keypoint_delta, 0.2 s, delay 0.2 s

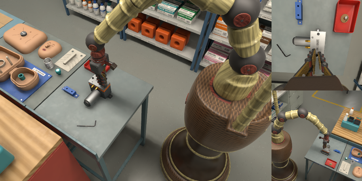R -173 902 704, 0 100 0, 45 0 89, 8. Base. Camera 1017, 0 81 58, 100 1 0

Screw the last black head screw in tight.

R505500503489499520511499477 B500500500
